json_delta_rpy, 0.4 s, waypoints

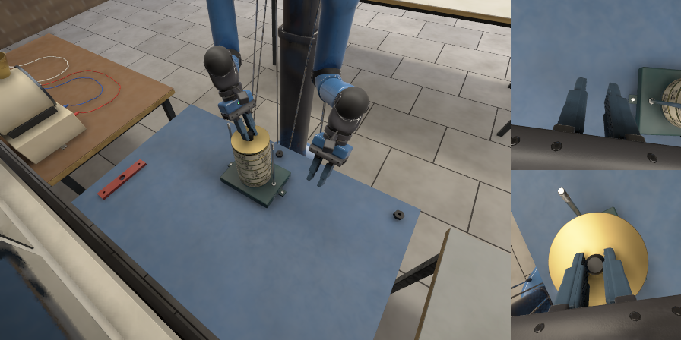R 400 115 249, 12 43 -90, 97 -26 0, 21. L 410 355 206, 50 -4 -86, -9 -100 0, 24. Base. Camera 804 475 800, -44 -39 -81, -58 81 -8

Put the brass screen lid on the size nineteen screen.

{"right": {"position": {"x": -0.3, "y": 0.0, "z": -3.1}, "grip": 0.41}, "left": {"position": {"x": -0.3, "y": -0.2, "z": 0.2}}}
